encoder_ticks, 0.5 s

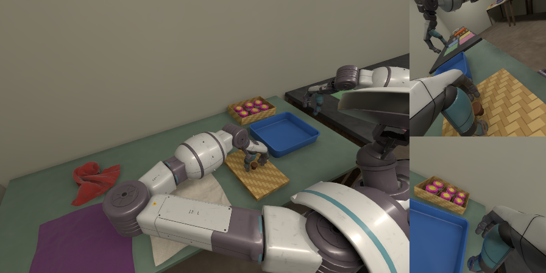R joints 139 82 -94 128 64 -78 63, 646 -396 161, 0 0 -100, 97 -26 0, 61, tips 21 17 154, 30 98 155, 5 98 155. L joints 122 56 -91 131 95 -52 -15, 526 51 50, 0 0 -100, -5 100 0, 62, tips 21 -17 153, 30 -99 155, 6 -99 155. Torso joints 283. Base. Camera 47 497 773, 70 -29 -65, -42 -90 -5
3632,2977,979,3504,2778,1156,2768,61,21,17,154,30,98,155,5,98,155,3438,2680,1008,3539,3124,1458,1879,62,21,-17,153,30,-99,155,6,-99,155,283,0,0,2048

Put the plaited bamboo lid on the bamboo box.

3632,2977,979,3503,2778,1156,2768,60,21,18,154,30,98,155,5,98,155,3438,2680,1008,3538,3124,1458,1879,43,22,-24,153,30,-88,155,6,-87,155,283,0,0,2048
